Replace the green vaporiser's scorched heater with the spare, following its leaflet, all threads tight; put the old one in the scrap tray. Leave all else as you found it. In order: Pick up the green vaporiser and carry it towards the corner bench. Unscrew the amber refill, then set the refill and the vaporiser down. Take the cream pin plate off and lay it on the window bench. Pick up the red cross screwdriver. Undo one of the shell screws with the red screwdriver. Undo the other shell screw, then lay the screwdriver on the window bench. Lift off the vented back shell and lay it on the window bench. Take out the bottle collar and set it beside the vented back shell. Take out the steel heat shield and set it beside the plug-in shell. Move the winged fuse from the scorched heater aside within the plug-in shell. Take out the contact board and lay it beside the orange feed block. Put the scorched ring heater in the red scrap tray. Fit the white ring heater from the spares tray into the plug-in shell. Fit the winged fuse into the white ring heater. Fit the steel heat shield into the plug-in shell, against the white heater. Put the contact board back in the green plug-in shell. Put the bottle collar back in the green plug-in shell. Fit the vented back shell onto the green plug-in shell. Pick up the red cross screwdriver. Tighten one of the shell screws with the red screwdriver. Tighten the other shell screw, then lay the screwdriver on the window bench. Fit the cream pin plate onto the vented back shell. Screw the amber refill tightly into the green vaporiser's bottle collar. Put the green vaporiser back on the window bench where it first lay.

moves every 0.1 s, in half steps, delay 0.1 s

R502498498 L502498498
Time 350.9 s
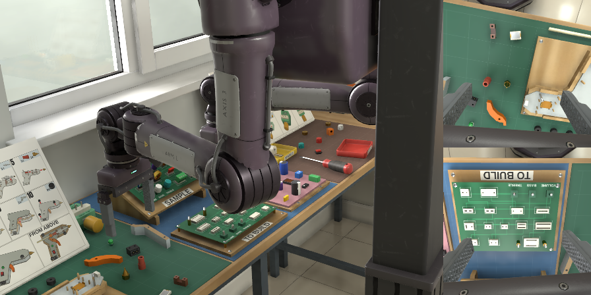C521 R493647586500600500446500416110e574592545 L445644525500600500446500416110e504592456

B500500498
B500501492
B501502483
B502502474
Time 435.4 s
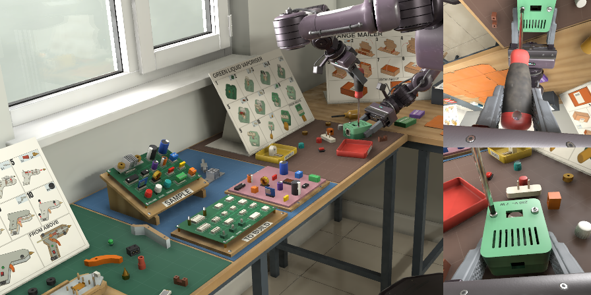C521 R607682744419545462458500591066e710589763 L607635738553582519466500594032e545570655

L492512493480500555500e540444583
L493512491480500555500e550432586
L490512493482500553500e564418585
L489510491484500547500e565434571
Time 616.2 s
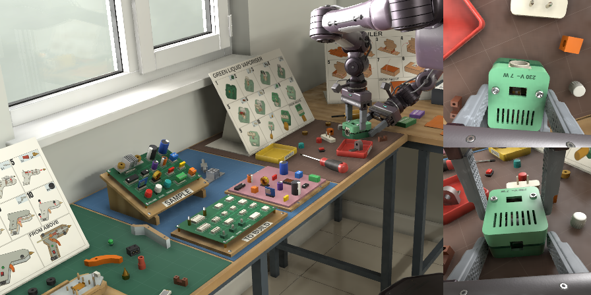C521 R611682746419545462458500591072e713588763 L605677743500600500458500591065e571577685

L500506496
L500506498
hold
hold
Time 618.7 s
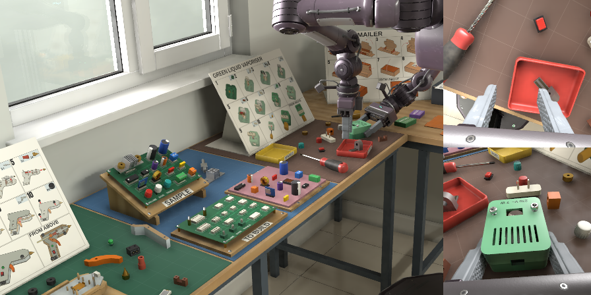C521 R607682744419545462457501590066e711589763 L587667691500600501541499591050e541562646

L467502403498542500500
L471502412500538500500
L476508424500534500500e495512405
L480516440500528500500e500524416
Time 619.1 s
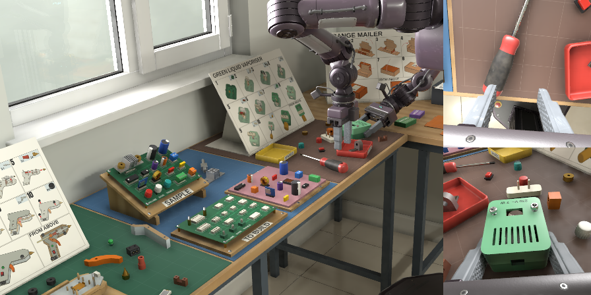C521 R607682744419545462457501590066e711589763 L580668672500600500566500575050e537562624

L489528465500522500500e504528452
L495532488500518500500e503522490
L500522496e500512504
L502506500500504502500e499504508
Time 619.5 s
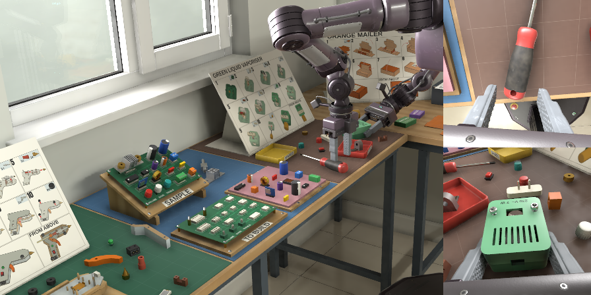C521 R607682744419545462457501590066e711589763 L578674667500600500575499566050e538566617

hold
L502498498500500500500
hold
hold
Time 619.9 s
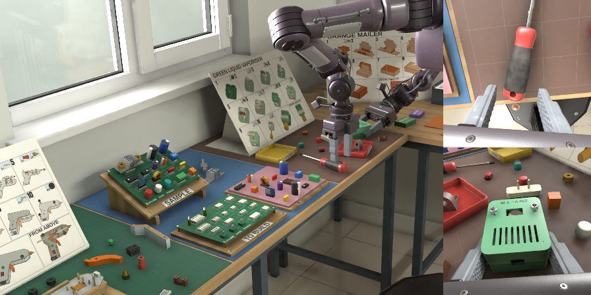C521 R607682744419545462457501590066e711589763 L578674667500600500575500566050e538566618

R502498500
L502498502
hold
R502500500
L500500498
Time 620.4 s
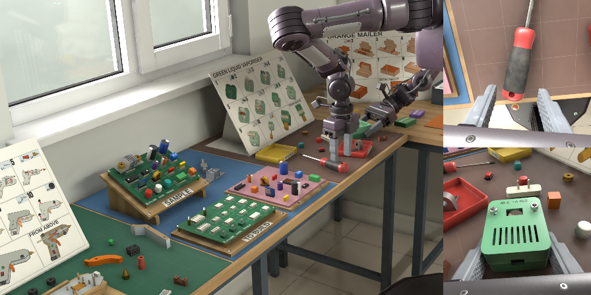C521 R607682744419545462457501590066e711589763 L579674668500600500575500566050e538566618

hold
L498506500500506500500
L492520505500518500500
L492532505500518500500
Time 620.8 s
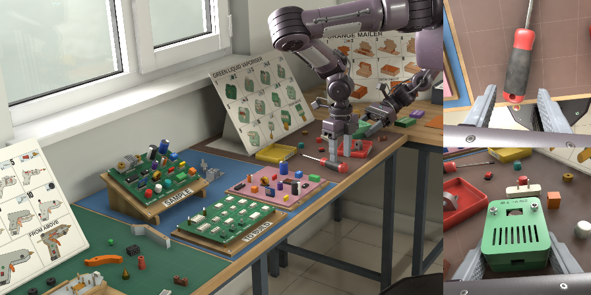C521 R607682744419545462457500590066e711589763 L578676668500600500580500561050e538567619

L496536502500508500500
L500532500
L502526500
L502516498
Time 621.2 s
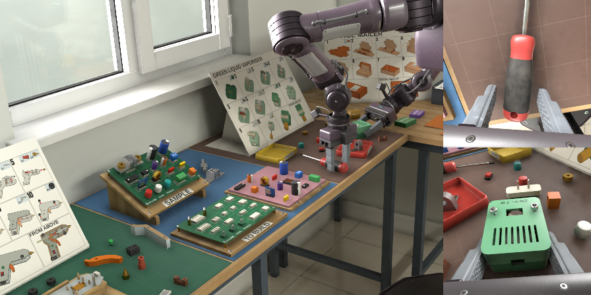C521 R607682744419545462457500590066e711589763 L577684669500600500582500558050e538570622

L502506498
hold
hold
L500498500500500500460
L500498500500500500460
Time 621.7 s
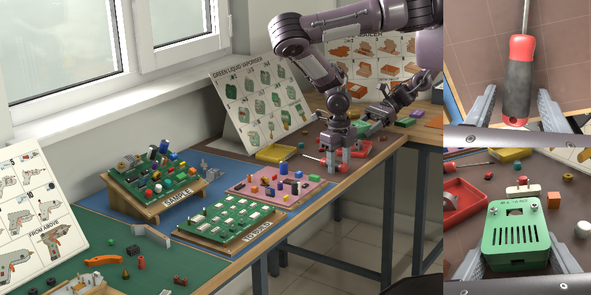C521 R607682744419545462457500590066e711589763 L577685669500600500582500558050e538571622

L500500498500500500460
L502500498500500500460
L502498498500500500467
hold
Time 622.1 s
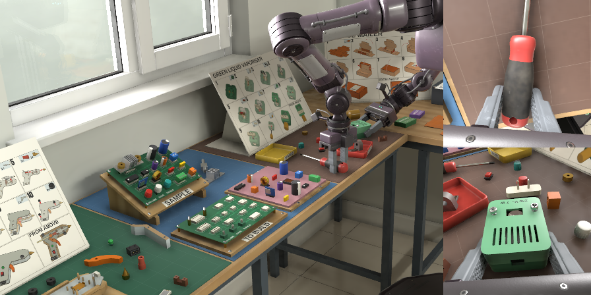C521 R607682744419545462457500590066e711589763 L577685669500600500582500558033e538571622

hold
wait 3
L500488500
L500474500
L495464508
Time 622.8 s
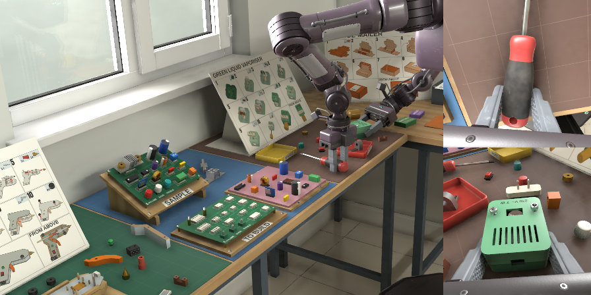C521 R607682744419545462457500590066e711589763 L577682669500600500582500558033e538570621

L491456517
L484456531
L483458541500500498500
L495452536505500488500
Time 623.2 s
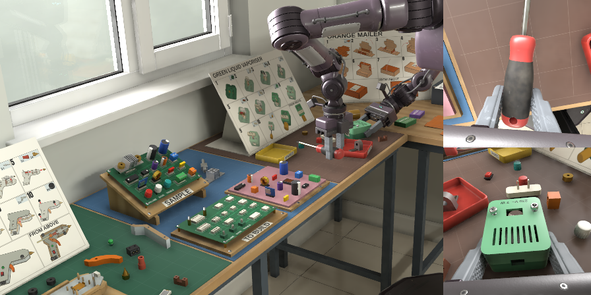C521 R607682744419545462457500590066e711589763 L574673675501600500582499558033e538566622

L512446529510500475500
L531446544515500461500
L545446568518500453500
L552446580520500449500
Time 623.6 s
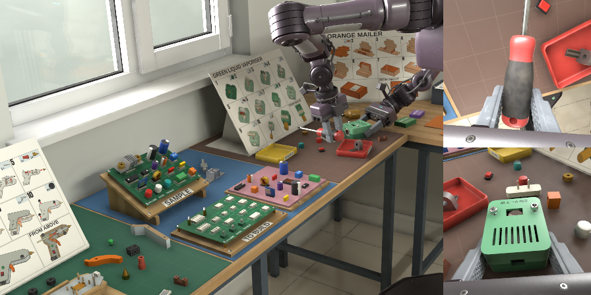C521 R607682744419545462457500591066e711589763 L579661686528596510578472556033e538563616

L556448586520500447500
L555448588520500447500
L554446586520498447500
L552448580512492447500
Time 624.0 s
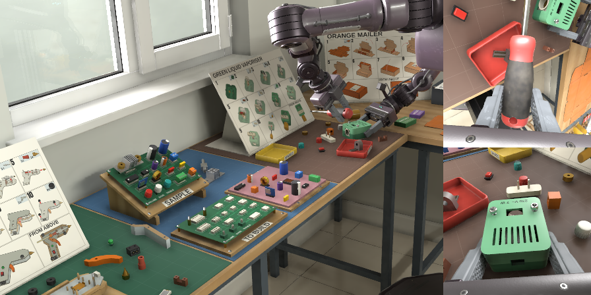C521 R607682744419545462457500590066e711589763 L591649705562575523559436550033e538566620

L548450576500482446500e501528540
L541456567480470444500
L536460557460462445500
L532464553448464444500
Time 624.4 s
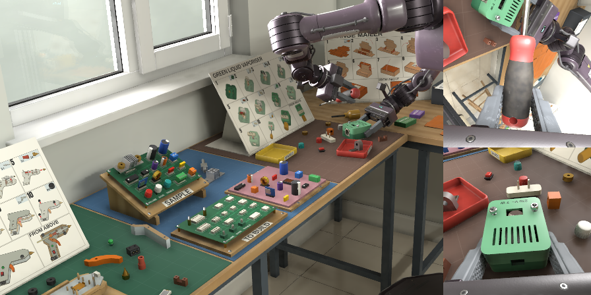C521 R607682744419545462457500590066e711589763 L600639721583548530517429568033e539574627

L532462553446468442500
L532462553444472442500
L530462552444478442500
L526466548448484446500
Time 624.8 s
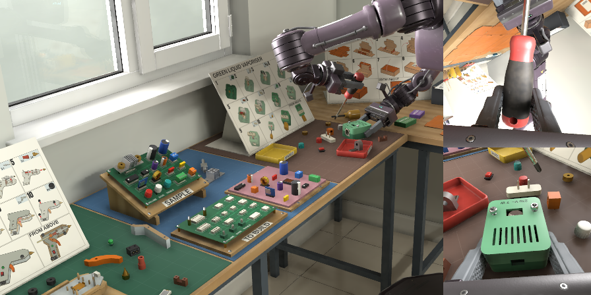C521 R607682744419545462457500590066e711589763 L606632731591525533479460589033e541583632

L523472540453488454500
L516484527468494468500
L509498513481498483500
L506502504492498493500
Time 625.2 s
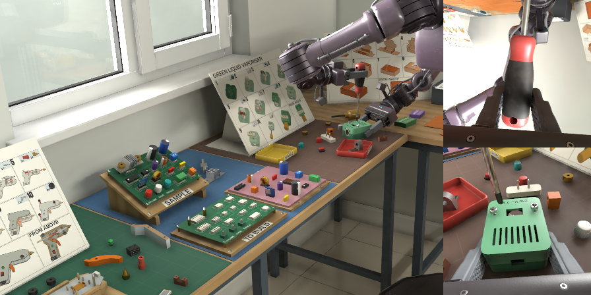C521 R607682744419545462457500590066e711589763 L610628740594506534466499594033e547594639

hold
L500498498500500500500
L500498498
L500498496
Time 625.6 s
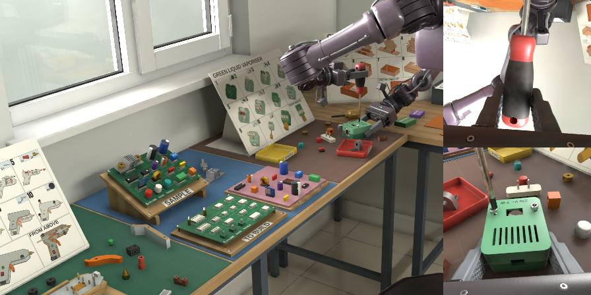C521 R607682744419545462457500590066e711589763 L610628740594506535465500594033e547594639

L499502492
L495504488
L493506487
L493508491
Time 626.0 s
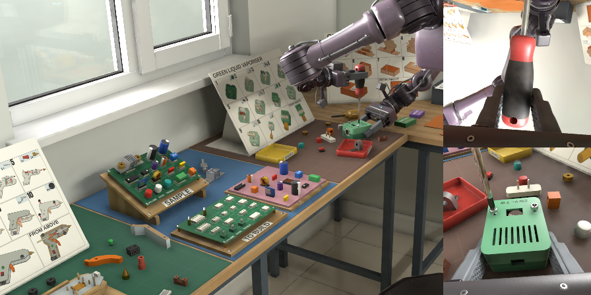C521 R607682744419545462457500590066e711589763 L609629738594506535465500594033e547594637

L496508496
L500506498
L502504498
hold
hold
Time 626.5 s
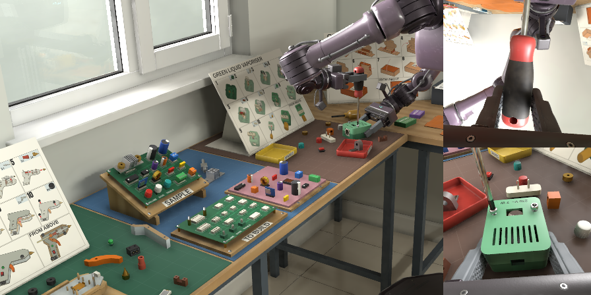C521 R607682744419545462457500590066e711589763 L609630738594506535465500594033e547594638

L504494500
L506486502
L510486505
L512492505
L508496503
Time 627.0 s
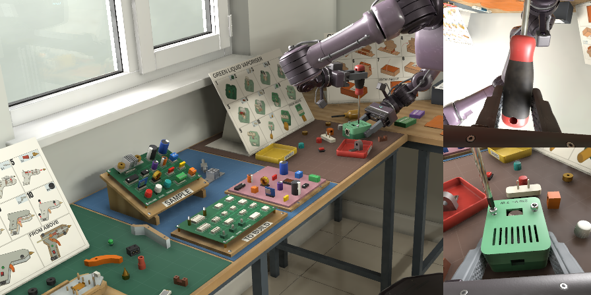C521 R607682744419545462457500590066e711589763 L610628739594506535465500594033e547594638

hold
hold
L496502496
L492504493
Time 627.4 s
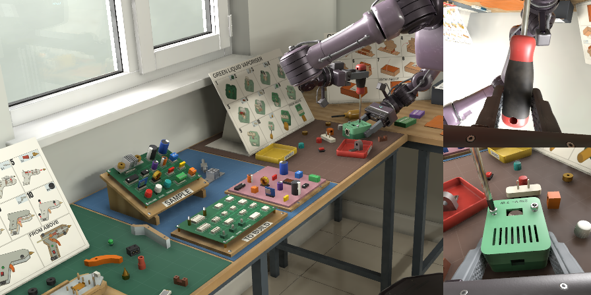C521 R607682744419545462457500590066e711589763 L610629739594506535465500594033e547594638

L493504491
L495506492
L498508496
L500508498
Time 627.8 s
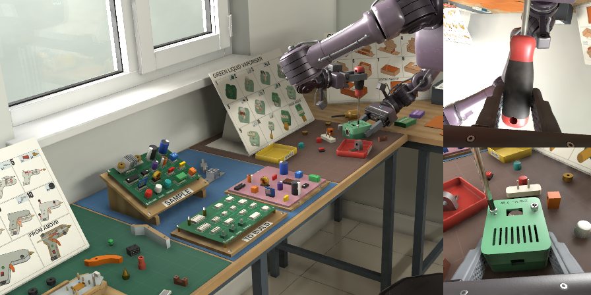C521 R607682744419545462457500590066e711589763 L609630738594506535465500594033e547594638

hold
hold
L500510500495500514506
L500512500490500527500
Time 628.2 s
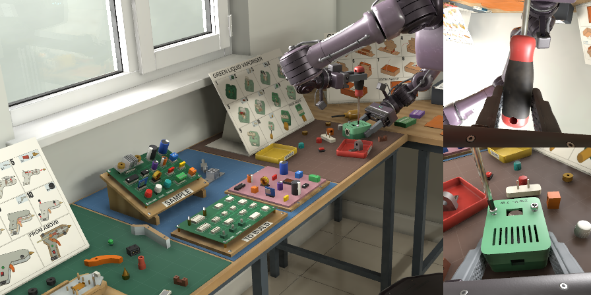C521 R608682744419545462457500590066e711589763 L609630738594506534466500594033e547594638

L498514496485500543500e479450508
L496516494480498551500e479442514
L494518494478498554500e484442525
L496516494478500552500
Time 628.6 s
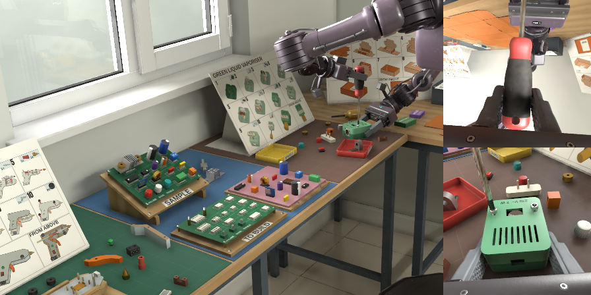C521 R608682744419545462457500591066e711589763 L609631738584543531465500594032e543582641

L494516496480500555500
L494516496480500555500
L494514496480500555500
L492514493480500557500
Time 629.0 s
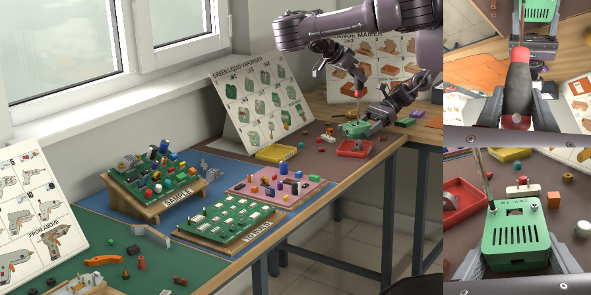C521 R607682744419545462458500591066e711589763 L608634738565573524465500594032e542574648

L490514493480500557500
L490512493480500555500e540438583
L490512493480500555500e554420586
L490512493482500553500e572412588
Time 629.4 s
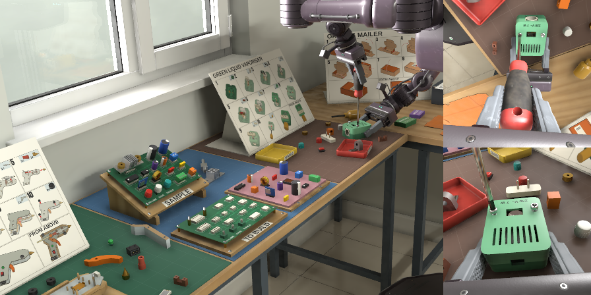C521 R607682744419545462458500591066e711589763 L607635737531595511466500594032e548562663

L490512493485500545500e571424572
L490510493487500535500e566444555
L492508493492500521500
hold
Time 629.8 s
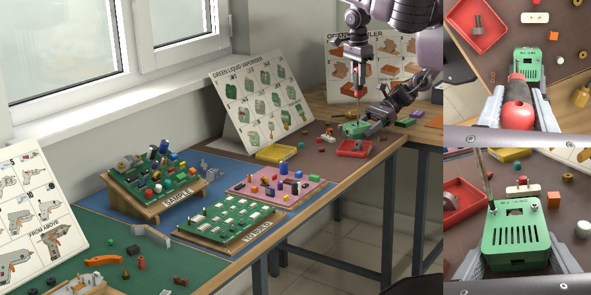C521 R607682744419545462458500591066e711589763 L605636737500600500465500594032e564544680

hold
L498498496500500500490
L500490496500494500500e508480501
L502488498500460500500e514466501
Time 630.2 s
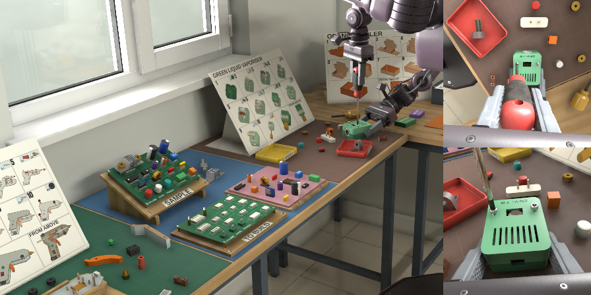C521 R607682744419545462457501590066e711589763 L605636736500600500464500593032e565542679

L502492498500426500500e510484503
L502498498500414500500e502502502
L500498500502412500500e502502502
L500498498500410500500
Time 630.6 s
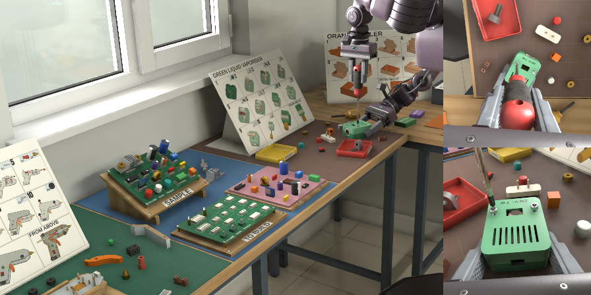C521 R608682744419545462457500590066e711589763 L605635737499600500416500555032e566540680

L500498498500410500500e502500502
L498500498500410500500
L500498498502410500500e498512502
L498500498502410500500
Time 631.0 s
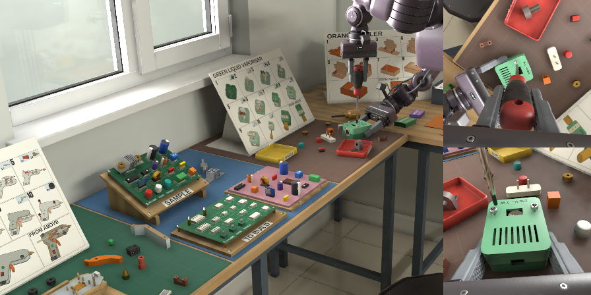C521 R608682744419545462457500590066e711589763 L605635737500600500401500488032e565541680

L498498498500418500500
L498498498500448500500
hold
hold
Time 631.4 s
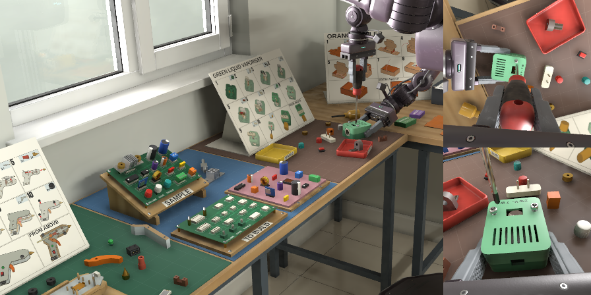C521 R608682744419545462457500590066e711589763 L605635737499600500414499450032e564544680

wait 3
L498500496
hold
hold
L500498496
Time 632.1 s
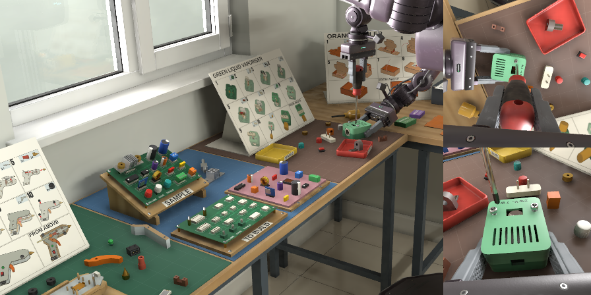C521 R608682744419545462457500590066e711589763 L604635737499600500413499450032e564545680

hold
L500498496
L506498494
L513498493
L510502495
L504504496
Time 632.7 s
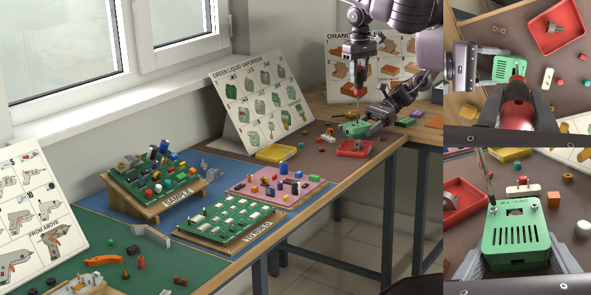C521 R608682744419545462457500590066e711589763 L606635736499600500413499450032e564545680

L500506498
L498508498500506500500
L500506496500546498500e506490502
L500504494500588498500
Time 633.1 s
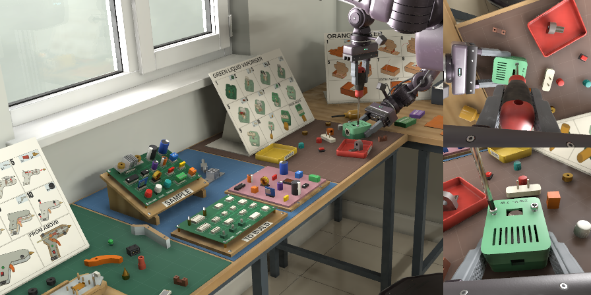C521 R608682744419545462457500590066e711589763 L606636736499600499410499456032e565544680

L500504494500604498500
L498504494500608498500e510474499
L498504494498610498500
L498502496498610498500
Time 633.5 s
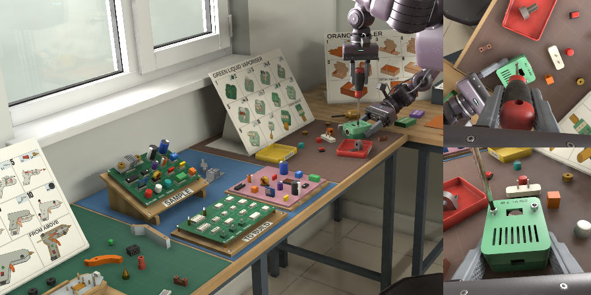C521 R608682744419545462457500590066e711589763 L606636736499600500406499533032e567538680

L498502496498608498500e514474501
L498502496498608500500
L498502496498608500500
L498502496498608500500e524472504
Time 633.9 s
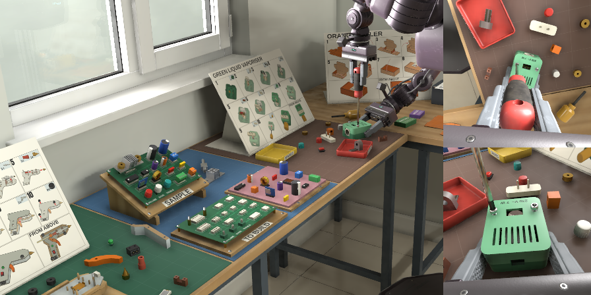C521 R608682744419545462457500590066e711589763 L605637736499600500461499592032e570532680

L498502496498608500500
L498502498498610500500
L498502498498608500500e532476506
L498502498498608500500
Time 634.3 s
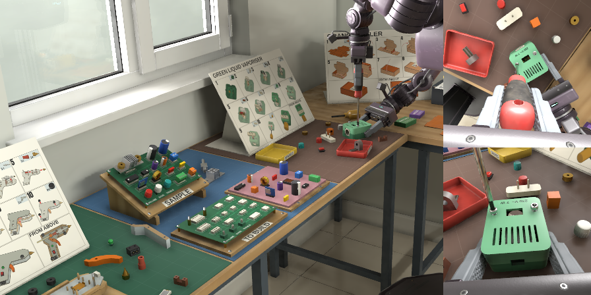C521 R608682744419545462457500590066e711589763 L605637737500600500542500591032e575525680

L498502498500608502500
L500502498500608502500e523490508
L500502500500606502500e512502507
L500502500500606502500e506506506
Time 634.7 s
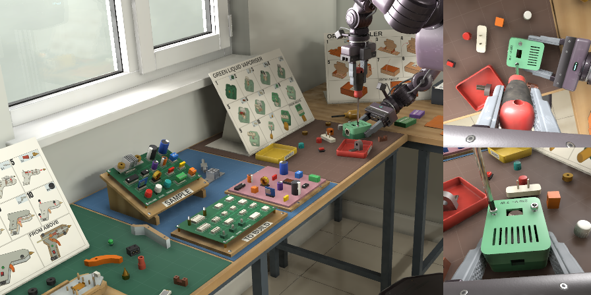C521 R608682744419545462457500590066e711589763 L605637737500600500592500539032e579521680

L500502498500608500500e506504506
L500502498500608500500e506502506
L502502498500608502500e506504506
L502502498500608502500e508502505
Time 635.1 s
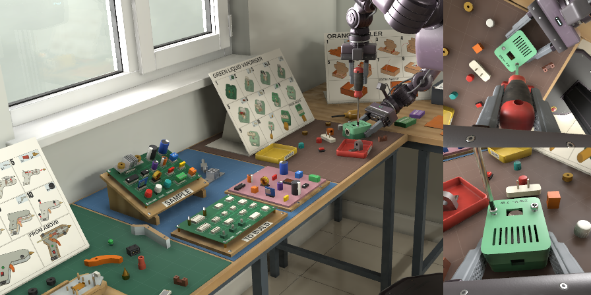C521 R608682744419545462457500590066e711589763 L606637738500600499586500449032e581521681

L500502498500608500500e506502504
L500502496500606500500e500504502
L500502496502606500500e498504502
L500502496502608500500e500502502
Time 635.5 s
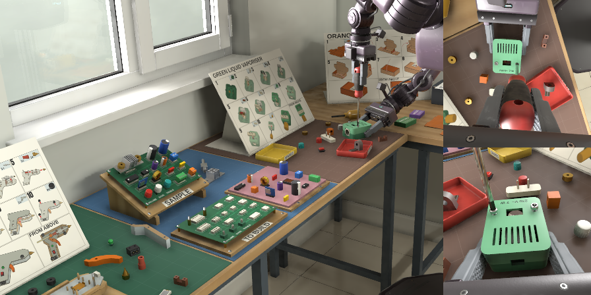C521 R608682744419545462457500591066e711589763 L606637737499600499521499402032e581521681

L500502496500608498500e502502502
L502502496500600500500
L502502496502562500500
L502502496502522498500
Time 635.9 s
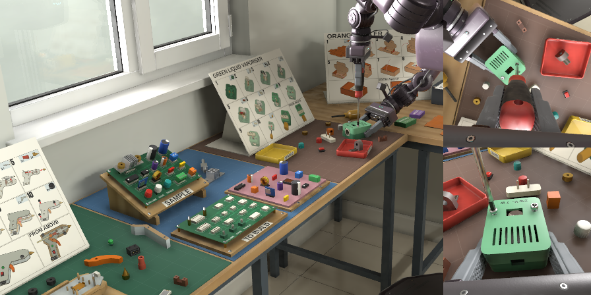C521 R608682744419545462457500590066e711589763 L606637737499600499448499415032e583519680

L500502498
hold
hold
L502494498
